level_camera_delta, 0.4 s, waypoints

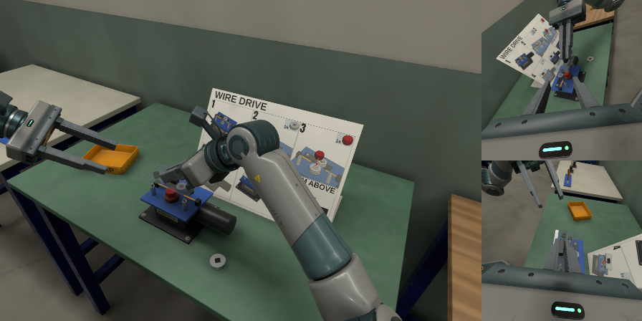R -155 419 509, -69 60 40, 50 0 86, 13. L -300 388 533, 86 51 10, -6 29 -95, 58. Base. Camera 1445, 1 60 80, 100 -2 0

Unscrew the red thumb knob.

R639496407500500500488 L554525501513531548500 B500500500
